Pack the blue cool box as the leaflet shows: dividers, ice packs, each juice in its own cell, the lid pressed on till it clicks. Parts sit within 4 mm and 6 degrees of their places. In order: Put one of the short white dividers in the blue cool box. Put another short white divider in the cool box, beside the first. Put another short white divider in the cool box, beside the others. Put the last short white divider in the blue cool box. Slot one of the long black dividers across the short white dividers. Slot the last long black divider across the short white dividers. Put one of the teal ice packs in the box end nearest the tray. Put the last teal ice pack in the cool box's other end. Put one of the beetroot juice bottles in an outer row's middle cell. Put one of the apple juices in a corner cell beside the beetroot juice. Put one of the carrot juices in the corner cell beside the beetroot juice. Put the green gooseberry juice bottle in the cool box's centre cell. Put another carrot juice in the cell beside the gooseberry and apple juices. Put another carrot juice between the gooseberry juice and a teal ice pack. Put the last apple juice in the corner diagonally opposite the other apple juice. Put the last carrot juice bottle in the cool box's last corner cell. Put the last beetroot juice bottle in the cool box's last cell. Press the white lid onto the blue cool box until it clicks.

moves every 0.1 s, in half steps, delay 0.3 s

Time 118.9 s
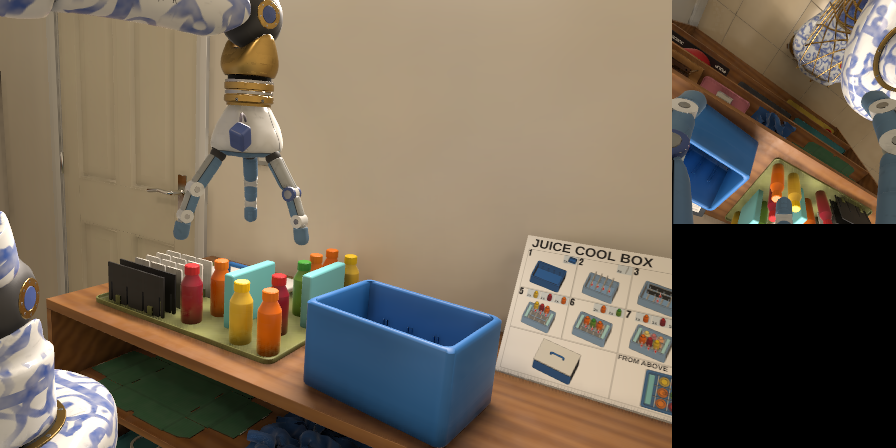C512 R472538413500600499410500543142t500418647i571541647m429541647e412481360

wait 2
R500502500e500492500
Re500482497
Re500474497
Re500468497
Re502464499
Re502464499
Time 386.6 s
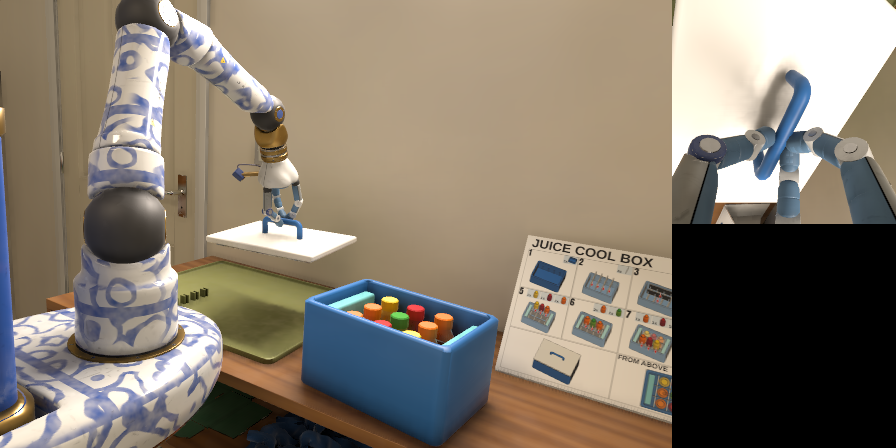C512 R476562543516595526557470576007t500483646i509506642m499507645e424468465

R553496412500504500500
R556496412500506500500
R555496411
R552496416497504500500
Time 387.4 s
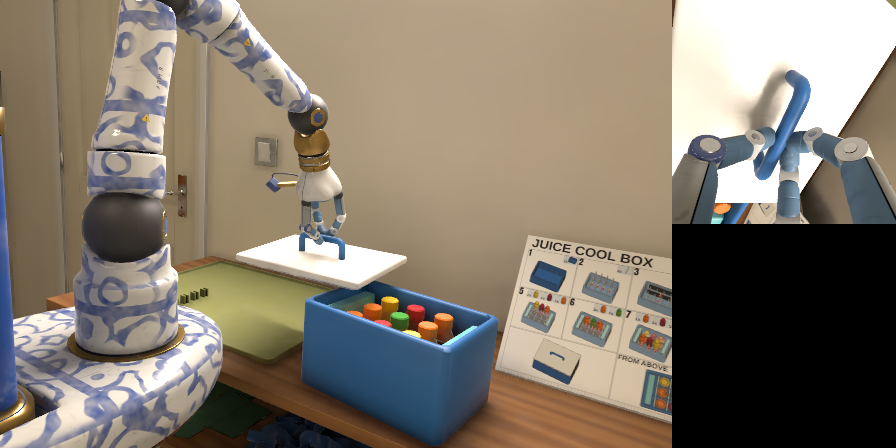C512 R500561504517595526562469572007t500483646i509506642m499507645e434461444

hold
hold
R524498482
R548498460500502503500
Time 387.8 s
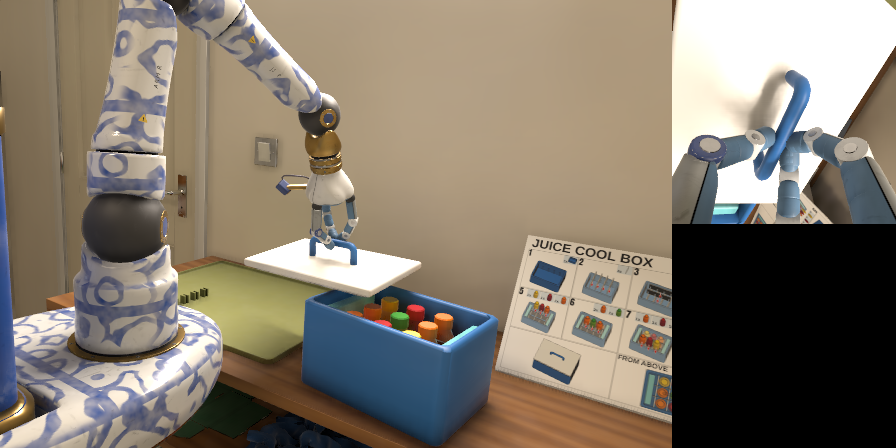C512 R503561500517595526563469571007t500483646i509506642m499507645e435460443

R568498446501506504500
R579500437501506501500m524478474
R583500430501506501500
R583498430501506501500e545520542
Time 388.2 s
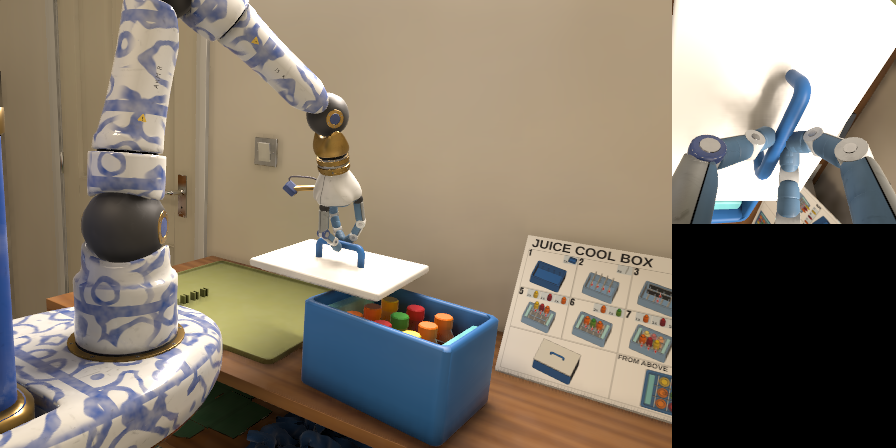C512 R510561494516595526564470570007t500483646i509506642m499507645e437461447

R575500439501506501500e550522538
R562506449501504501500
R538516467
R514524486501502499500
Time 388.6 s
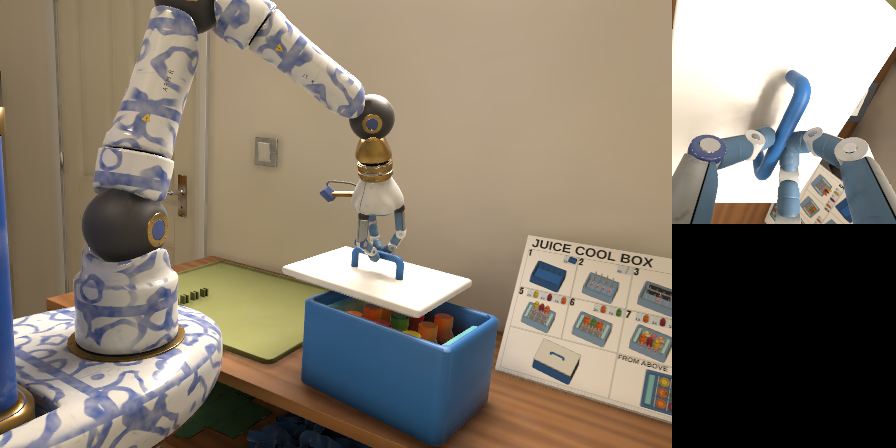C512 R528561479515595526568470567007t500483646i509505642m499507645e447465455

R507520493
R510514490
R511506489
R511502489
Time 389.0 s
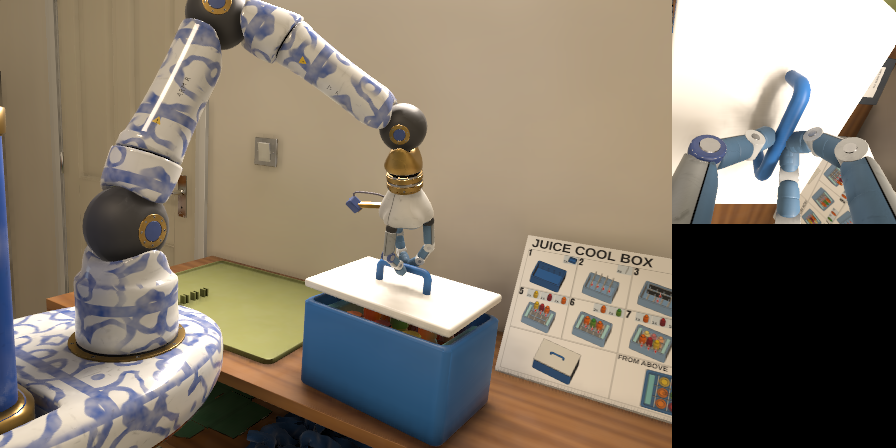C512 R535566473515595527569470565007t500483646i509505642m499507645e454468458

R506502494499500496500
R501506496496500493500
R491506494
R483504492
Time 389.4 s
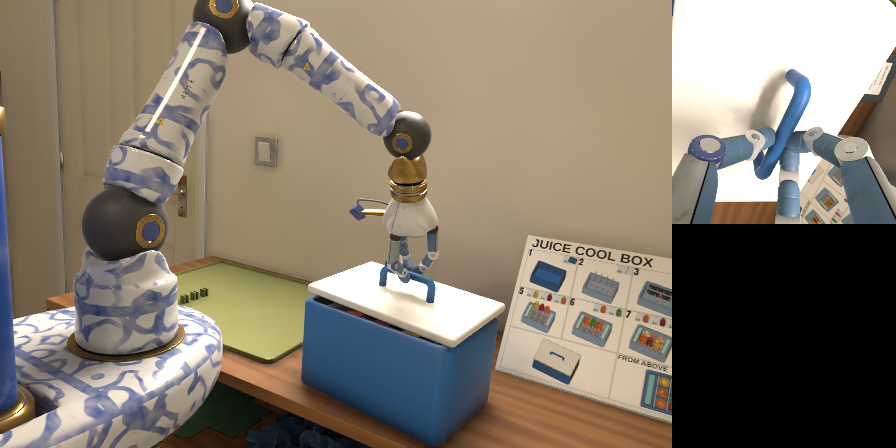C512 R536567472515595527569470566007t500483646i509505642m499507645e455469458

R484500490497500500500
R489500492496500501500
R494504497496500504500
R497506500494500506500
